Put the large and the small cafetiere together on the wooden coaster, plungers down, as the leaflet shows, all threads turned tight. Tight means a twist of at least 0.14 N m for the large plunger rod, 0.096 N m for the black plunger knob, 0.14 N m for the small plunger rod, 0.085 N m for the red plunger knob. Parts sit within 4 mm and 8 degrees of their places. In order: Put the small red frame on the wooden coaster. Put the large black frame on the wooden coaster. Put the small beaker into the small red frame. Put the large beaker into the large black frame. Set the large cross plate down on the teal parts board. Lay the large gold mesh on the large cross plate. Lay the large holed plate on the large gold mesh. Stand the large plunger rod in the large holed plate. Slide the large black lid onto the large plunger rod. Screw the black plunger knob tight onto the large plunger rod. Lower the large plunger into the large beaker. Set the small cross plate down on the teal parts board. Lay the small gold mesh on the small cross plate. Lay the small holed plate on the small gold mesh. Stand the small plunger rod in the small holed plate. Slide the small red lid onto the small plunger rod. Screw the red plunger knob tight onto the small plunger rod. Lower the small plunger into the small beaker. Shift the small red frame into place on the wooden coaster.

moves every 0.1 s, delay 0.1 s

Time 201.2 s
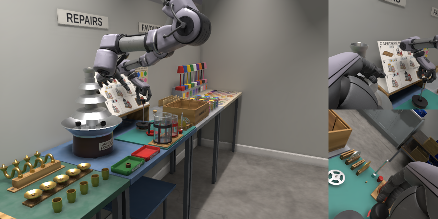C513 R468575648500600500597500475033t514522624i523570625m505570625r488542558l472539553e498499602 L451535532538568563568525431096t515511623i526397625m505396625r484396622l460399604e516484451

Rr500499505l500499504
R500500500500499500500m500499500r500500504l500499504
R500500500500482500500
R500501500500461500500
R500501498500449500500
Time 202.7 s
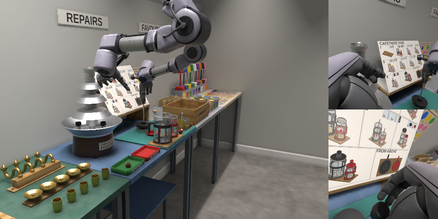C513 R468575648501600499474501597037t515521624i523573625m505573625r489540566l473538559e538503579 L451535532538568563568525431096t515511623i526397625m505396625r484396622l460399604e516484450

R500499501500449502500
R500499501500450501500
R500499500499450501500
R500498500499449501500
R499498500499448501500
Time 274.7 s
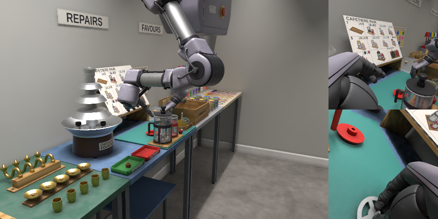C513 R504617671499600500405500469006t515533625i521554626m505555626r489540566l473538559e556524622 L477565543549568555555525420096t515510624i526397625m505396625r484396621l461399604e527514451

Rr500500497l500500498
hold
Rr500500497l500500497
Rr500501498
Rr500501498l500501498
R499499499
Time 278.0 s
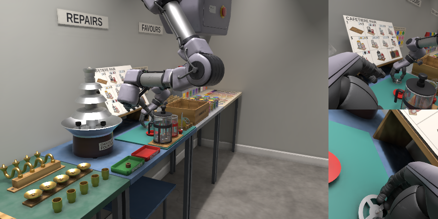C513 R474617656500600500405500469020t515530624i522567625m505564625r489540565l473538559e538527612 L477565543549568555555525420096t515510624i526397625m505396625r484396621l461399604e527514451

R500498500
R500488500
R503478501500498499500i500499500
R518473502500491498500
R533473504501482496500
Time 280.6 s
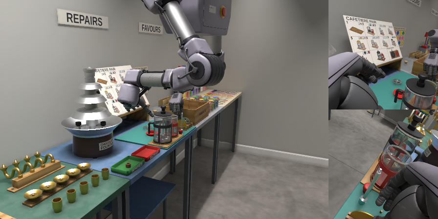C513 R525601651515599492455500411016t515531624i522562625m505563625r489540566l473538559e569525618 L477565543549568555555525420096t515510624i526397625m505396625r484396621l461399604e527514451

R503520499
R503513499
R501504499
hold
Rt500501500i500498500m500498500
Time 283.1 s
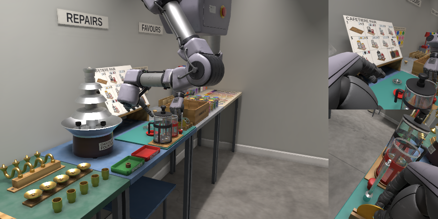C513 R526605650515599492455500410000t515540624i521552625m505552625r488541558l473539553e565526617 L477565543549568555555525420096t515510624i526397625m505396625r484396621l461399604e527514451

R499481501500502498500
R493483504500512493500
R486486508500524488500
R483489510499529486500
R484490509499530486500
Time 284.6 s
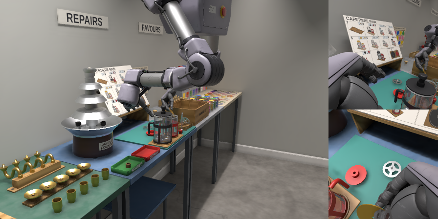C513 R509591657527572436412546515000t515540624i521552625m505552625r488542556l472540551e563523622 L477565543549568555555525420096t515510624i526397625m505396625r484396621l461399604e527514451

R492508503492529488500
R492509503492529488500
R493510503493530488500
R493511502493529488500
R493512502492529488500
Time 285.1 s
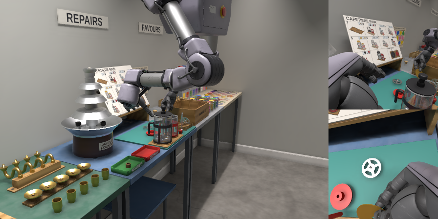C513 R503596657500557418444568547000t515540624i521552625m505552625r488542556l472540551e560524622 L477565543549568555555525420096t515510624i526397625m505396625r484396621l461399604e527514451

R491512503492530489500
R491512504493530490500
R491513504492531489500
R490513505492530490500
R489513506492531491500
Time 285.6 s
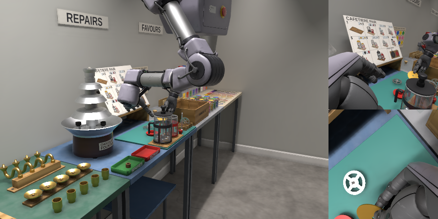C513 R497602660463547420489584554000t515540624i521552625m505552625r488542556l472540551e558525620 L477565543549568555555525420096t515510624i526397625m505396625r484396621l461399604e527514451

R489512506492531491500
R490511506493530492500
R489512506492531492500
R490511505492529493500
R494506504496518496500
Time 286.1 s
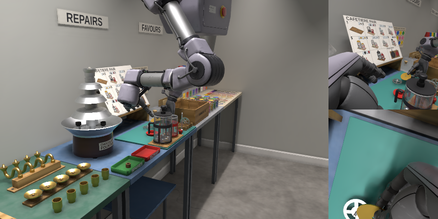C513 R490608664430544444529589534000t515540624i521552625m505552625r488542556l472540551e554526618 L477565543549568555555525420096t515510624i526397625m505396625r484396621l461399604e527514451

R498502502499507499500
hold
hold
R491504494499500500500
R482508488498500501500
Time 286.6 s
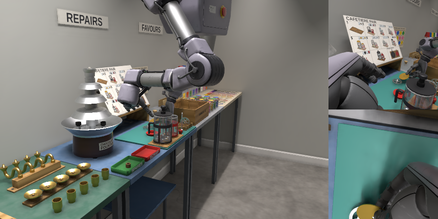C513 R489610665425544451534589528000t515540624i521552625m505552625r488542556l472540551e553526617 L477565543549568555555525420096t515510624i526397625m505396625r484396621l461399604e527514451

R477509486498500502500
R480508488498500501500
R488507492
R496505497
R500504500
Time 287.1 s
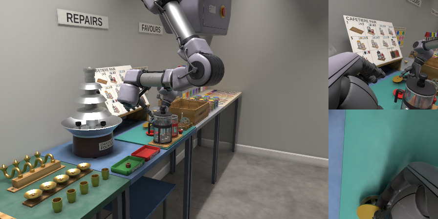C513 R479614659424541450533591525000t515540624i521552625m505552625r488542556l472540551e544526616 L477565543548568555555525420096t515510624i526397625m505396625r484396621l461399604e527514451

R501504501
R500503501
R501502501
R500501500
R498500500
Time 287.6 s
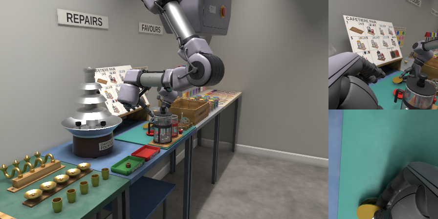C513 R480616659424541450533591525000t515540624i521552625m505552625r488542556l472540551e542525617 L477565543549568555555525420096t515510624i526397625m505396625r484396621l461399604e527514451

R499500499
hold
hold
R501500501
hold
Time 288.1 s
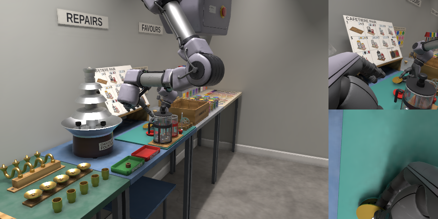C513 R480616659424541450533591525000t515540624i521552625m505552625r488542556l472540551e542526616 L477565543549568555555525420096t515510624i526397625m505396625r484396621l461399604e527514451

R500501500
hold
hold
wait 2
Rt501506498i500496499m500498499
Rt499500500i500499500m500499500
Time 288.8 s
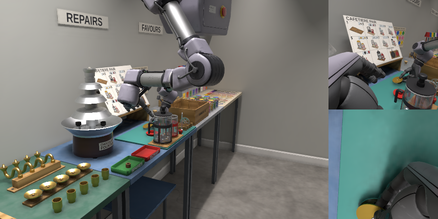C513 R480616659424542450533591526000t515540624i521552625m505552625r488542556l472540551e542525617 L477565543549568555555525420096t515510624i526397625m505396625r484396621l461399604e527514451

Rt500499500i500501500m500501500
Rm500501500
Rt500500499i500501500m500502500
Rt500499500i500501500m500503500
Rt500498500i500502500m500504500
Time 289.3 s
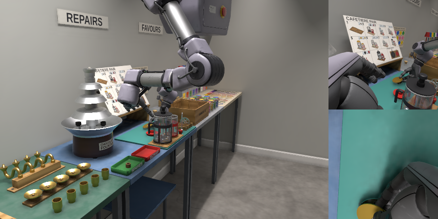C513 R480616659424542450533591526000t515538624i521554625m505552625r488542556l472540551e542525617 L477565543549568555555525420096t515510624i526397625m505396625r484396621l461399604e527514451

hold
R501500500502500498500m500505501
R502499501505500494500t500501500m500506502
R505497503505500493500t500501500i500501500m500506501
R509497506503500496500r500500501
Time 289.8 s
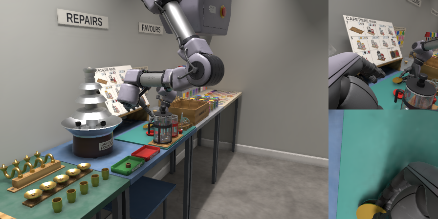C513 R480616660426547451537588529004t515536624i521556625m505555625r488542556l472540551e542527615 L477565543549568555555525420096t515510624i526397625m505396625r484396621l461399604e527514451

R512490509t500497500i500504500m500504500r500499505l500499504
R513479509t500495500i501506500m500504500
R513477506502493503500t500495500r500499505l500499505
R513484503505481507500r500499505l500499505
R513490501508472510500r500499505
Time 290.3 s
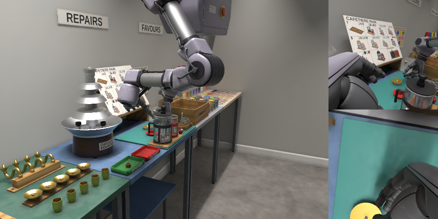C513 R486608663429550451538586534013t515533624i522561625m505562625r489541561l473539555e552528614 L477565543549568555555525420096t515510624i526397625m505396625r484396621l461399604e527514451

R514491501510469512500
R515492502511469512500l500500501
R515492501511470512500
R514490502512470512500
R515490502513471512500
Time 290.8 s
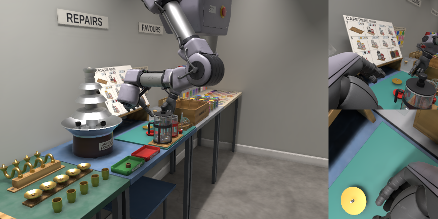C513 R495603662454550427494580559015t515532624i522562625m505562625r489540566l473538559e559526618 L477565543549568555555525420096t515510624i526397625m505396625r484396621l461399604e527514451

R515490502513471512500
R516490501513471511500
R515489501514470511500
R515490501514470511500
R515491500513471511500
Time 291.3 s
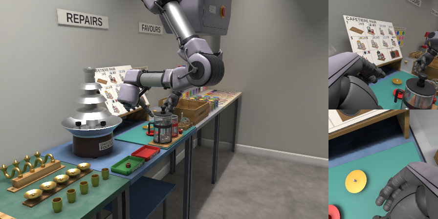C513 R504598663484564424445558560015t515532624i522562625m505562625r489540566l473538559e567523621 L477565543549568555555525420096t515510624i526397625m505396625r484396621l461399604e527514451

R514491500513471511500
R514492500513471511500
R515493499514470511500
R515494499513470510500
R515496499512470509500
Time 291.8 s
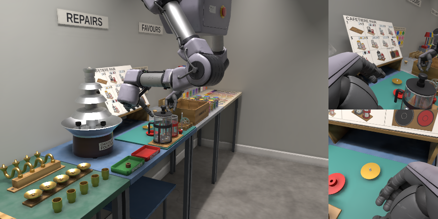C513 R513594664508581442410530531015t515532624i522562625m505562625r489540566l473538559e575520623 L477565543549568555555525420096t515510624i526397625m505396625r484396621l461399604e527514451

R515497499512470510500
R515498498512470510500
R516499498511470510500
R516501499511470510500
R517503499510469510500
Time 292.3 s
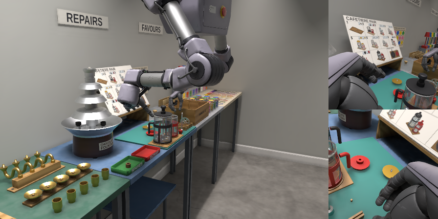C513 R522593664517594471403512481015t515532624i522562625m505562625r489540566l473538559e581518624 L477565543549568555555525420096t515510624i526397625m505396625r484396621l461399604e527514451

R518504499510469511500
R517505499509469511500
R518506498508469511500
R517507498507469512500
R517507498506469513500
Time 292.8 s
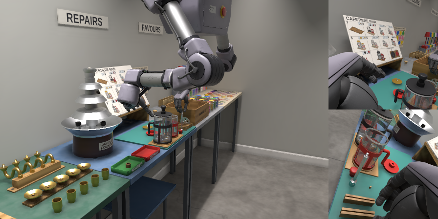C513 R531596664506600497428502431015t515532624i522562625m505562625r489540566l473538559e585516624 L477565543549568555555525420096t515510624i526397625m505396625r484396621l461399604e527514451

R514505498505476510500
R506502499502489505500
hold
R499500500500500500500
hold
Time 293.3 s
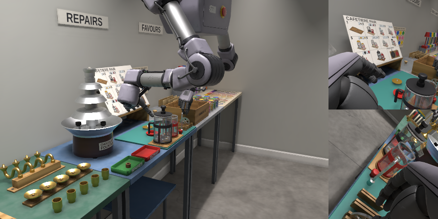C513 R535598663492600504454500411015t515532624i522562625m505562625r489540566l473538559e587515625 L477565543549568555555525420096t515510624i526397625m505396625r484396621l461399604e527514451

R500506501
R499515502
R497521501501500500500
R497522501
R499517501
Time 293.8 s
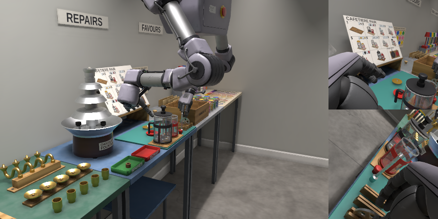C513 R535603664492600504454500411015t515532624i522562625m505562625r489540566l473538559e582518624 L477565543549568555555525420096t515510624i526397625m505396625r484396621l461399604e527514451

hold
hold
R500500500
Rt500502500i500496500m500497500
Rt500504500i499495500m500496500
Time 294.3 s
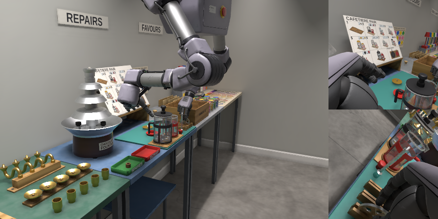C513 R535608664492600505454501411015t515532624i522562625m505562625r489540566l473538559e578519623 L477565543549568555555525420096t515510624i526397625m505396625r484396621l461399604e527514451

Ri499495500m500496500
Rt500503500i499494499m500495500
Rt500503500i499494499m500495500
Rt500503500i500495500m500495500
Rt500503500i500496500m500495500
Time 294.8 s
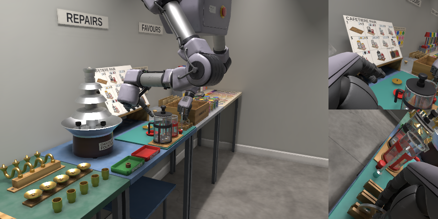C513 R535608664492600505454501411004t515536624i521555625m505556625r489540566l473538559e577519623 L477565543549568555555525420096t515510624i526397625m505396625r484396621l461399604e527514451

Rt500504500i500501500m500496500
Rt500503499i500498499m500499499
Rt501508497i500496498m500497498r500500498l500500498
Rt501512495i499493497m500495496r500500497
Rt501511496l500500497
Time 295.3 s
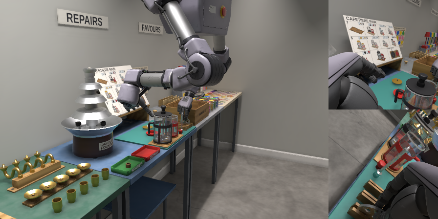C513 R535608664492600505454501411000t515539624i521553625m505553625r489540565l473538559e577519623 L477565543549568555555525420096t515510624i526397625m505396625r484396621l461399604e527514451

Rm500494497r500500497
Rr500500497l500500498
Rl500500498
Rr500500497l500500498
hold
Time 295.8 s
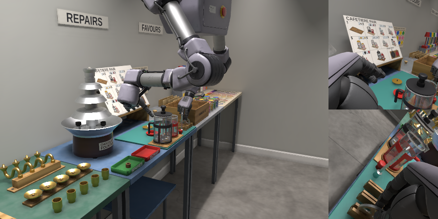C513 R535608664492600504454500411000t515540623i521552625m505553625r489540560l473538555e577519623 L477565543549568555555525420096t515510624i526397625m505396625r484396621l461399604e527514451

Rr500501497l500501498
hold
R501500501
Rr500501499l500501498
hold
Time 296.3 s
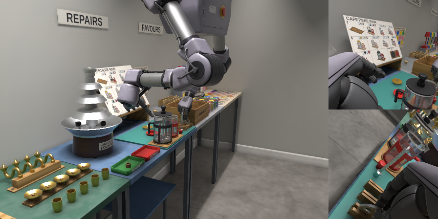C513 R535608664492600504454500411000t515540623i521552625m505553625r488541557l473539553e577519623 L477565543549568555555525420096t515510624i526397625m505396625r484396621l461399604e527514451

hold
R500491501r500501499l500501499
R500482500
R501479501
R500480500499501499500
R493483501495511492500
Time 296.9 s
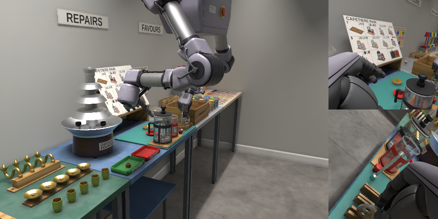C513 R535602664492600505454501411000t515540623i521552625m505553625r488543556l472540550e583517624 L477565543549568555555525420096t515510624i526397625m505396625r484396621l461399604e527514451

R486486500491522486500
R482487500490526483500
R484488500490527482500
R485489500490527482500
R485489500490528482500
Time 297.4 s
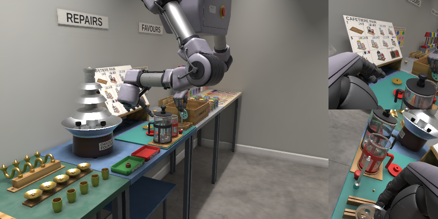C513 R529594664515598488426503433000t515540623i521552625m505552625r488543556l472540550e579517626 L477565543549568555555525420096t515510624i526397625m505396625r484396621l461399604e527514451

R485490500490528482500
R487492500491528482500
R487494500491528482500
R488496500491528483500
R488498501491528483500
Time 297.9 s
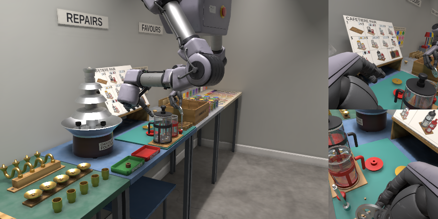C513 R522589663532585457406524476000t515540623i521552625m505552624r488543556l472540550e571518628 L477565543549568555555525420096t515510624i526397625m505396625r484396621l461399604e527514451

R489500502492528483500
R489502501492529483500
R489504500492529483500
R489506500492529484500
R488507501492529485500
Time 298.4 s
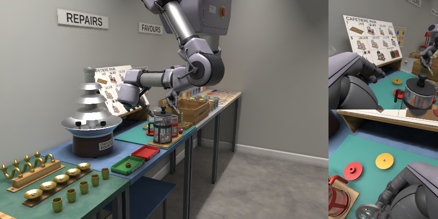C513 R516588662525565428417552519000t515540623i521552625m505552624r488543556l472540550e565519628 L477565543549568555555525420096t515510624i526397625m505396625r484396621l461399604e527514451

R488509501492530485500
R488511501493530484500
R487513501493530485500
R487515501494531486500
R486516501494532487500
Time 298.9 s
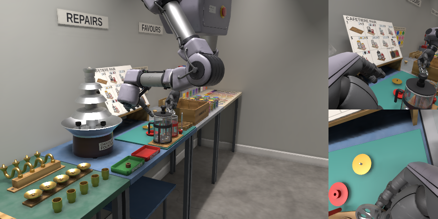C513 R508593662496549413454576545000t515540623i521552625m505552624r488543556l472540550e560521627 L477565543549568555555525420096t515510624i526397625m505396625r484396621l461399604e527514451

R486517500494532487500
R484517500494532488500
R483517500494532489500
R484517500495532491500
R483516500495532492500
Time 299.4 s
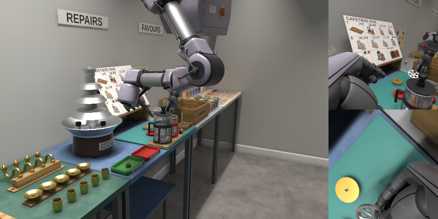C513 R498602663455544422503588548000t515540623i521552625m505552624r488543556l472540550e556523623 L477565543549568555555525420096t515510624i526397625m505396625r484396621l461399604e527514451

R482515500495533493500
R483513501495532494500
R490508500497520497500
R497503500499507499500
hold
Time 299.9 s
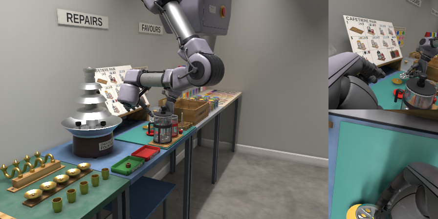C513 R489609664426545450534589530000t515540623i521552625m505552624r488543556l472540550e554527616 L477565543549568555555525420096t515510624i526397625m505396625r484396621l461399604e527514451

hold
R491504495
R482508490499500500500
R477510487
R480510488
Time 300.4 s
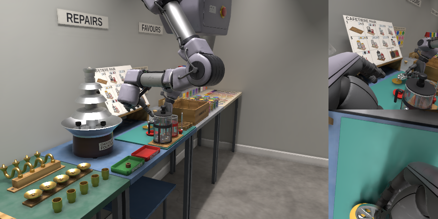C513 R485611662425545451534589529000t515540623i521552625m505552624r488543556l472540550e550527615 L477565543549568555555525420096t515510624i526397625m505396625r484396621l461399604e527514451

R488508492
R496505498
R501505500
R501504500
R500503501
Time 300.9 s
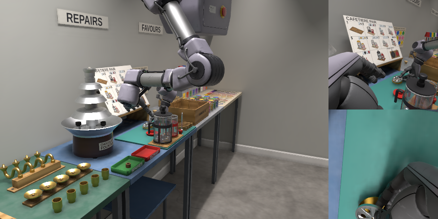C513 R480615659425544451534589529000t515540623i521552625m505552624r488543556l472540550e544527615 L477565543549568555555525420096t515510624i526397625m505396625r484396621l461399604e527514451

hold
R500501501
R499501499
hold
R501500498t502510497i499493498m500497499
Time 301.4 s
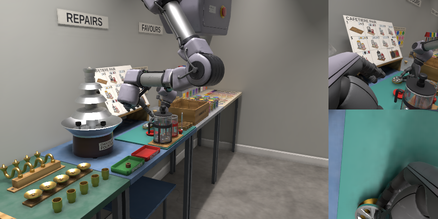C513 R480616660425544451534589529000t515540623i521552625m505551624r488543556l472540550e542526615 L477565543549568555555525420096t515510624i526397625m505396625r484396621l461399604e527514451

R502500499
R501501501
hold
R499501500
hold
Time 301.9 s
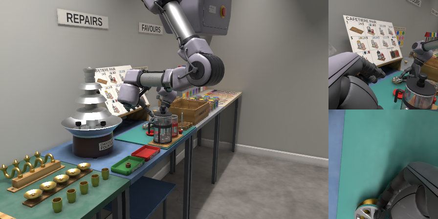C513 R480616660425544451534589529000t515540624i521552625m505552625r488543556l472540550e542526615 L477565543549568555555525420096t515510624i526397625m505396625r484396621l461399604e527514451

hold
Rt501508497i500495498
Rt500503499i500498499m500499499
Rt500499500i500501500m500501500
hold
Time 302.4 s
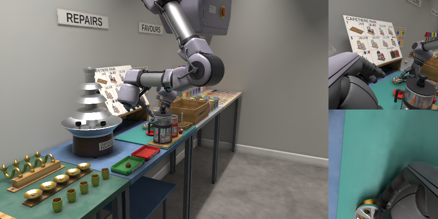C513 R480616659425544451534589529000t515539624i521553625m505552625r488543556l472540550e542526615 L477565543549568555555525420096t515510624i526397625m505396625r484396621l461399604e527514451

Rt500499500i500501500m500501500
Rt500499500i500501500m500502500
Rt500498500i500502500m500503500
hold
R500501500500500499500i500501500m500504501
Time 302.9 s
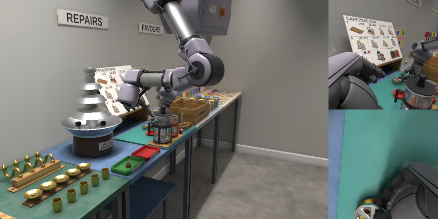C513 R480616659425545451534589529002t515537624i521555626m505552624r488543556l472540550e542526615 L477565543549568555555525420096t515510624i526397625m505396625r484396621l461399604e527514451

R501499501503500495500t500501500
R503497502506500492500t500501500i500501500m500506502
R508497504504500494500m500505501
R511495508m500503500
R513485510t500496500i501506500m500505500r500499503l500499503
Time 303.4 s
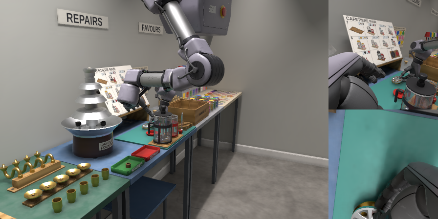C513 R481615660430553453542584533005t515537624i521557626m505558626r488543556l472540550e543528612 L477565543549568555555525420096t515510624i526397625m505396625r484396621l461399604e527514451

R512475508501498501500t500495500r500498506l501498505
R513479499503487505500m500503500r500497507l501498506
R514486493506476510500t500498500i500501500m500500499r500499506l500498505
R516489491507471512500t500498500i500501500m500501500r500500504l500499504
R516488491508470512500r500500503
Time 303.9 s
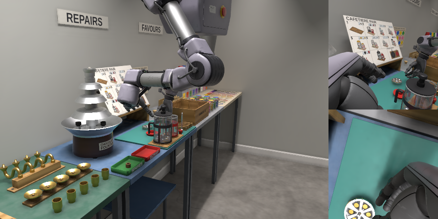C513 R489606661436552444529585544015t515532624i522562625m505562625r489540563l473538557e556528612 L477565543549568555555525420096t515510624i526397625m505396625r484396621l461399604e527514451

R515487493509470512500
R516486494510471512500l500500501
R516483495511471512500
R516481495512471512500
R515481495513471512500
